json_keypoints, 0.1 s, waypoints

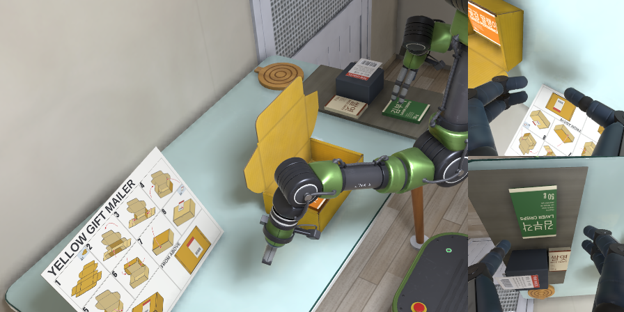R 360 -175 119, 19 4 -98, -5 100 3, 107, tips 0 -62 145, 12 62 147, -12 61 147. L 384 521 147, 44 -34 -83, -15 89 -44, 47, tips 0 33 129, 12 -32 131, -12 -32 131. Base. Camera -139 1175 1114, 51 -56 -65, -81 -57 -14
{"right": {"points": [336.3, -179.5, 236.9, 362.5, -238.0, 117.3, 356.6, -111.4, 121.2], "thumb": [0.0, -62.3, 145.1], "index": [11.5, 61.8, 146.6], "middle": [-11.5, 61.5, 146.8]}, "left": {"points": [331.8, 561.8, 246.9, 379.3, 551.2, 132.1, 389.6, 491.5, 161.7], "thumb": [0.0, 32.9, 129.4], "index": [11.5, -31.8, 130.8], "middle": [-11.5, -31.7, 131.0]}, "base": [0.0, 0.0, 0.000]}

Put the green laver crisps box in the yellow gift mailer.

{"right": {"points": [333.4, -186.4, 235.4, 358.4, -246.7, 116.3, 357.4, -119.7, 119.6], "thumb": [0.0, -62.5, 145.1], "index": [11.5, 61.6, 146.5], "middle": [-11.5, 60.6, 146.9]}, "left": {"points": [332.2, 562.6, 246.3, 379.7, 552.4, 131.4, 390.1, 492.1, 161.2], "thumb": [0.0, 33.3, 129.4], "index": [11.5, -31.9, 130.9], "middle": [-11.5, -30.6, 131.0]}, "base": [-0.2, -0.7, 0.000]}
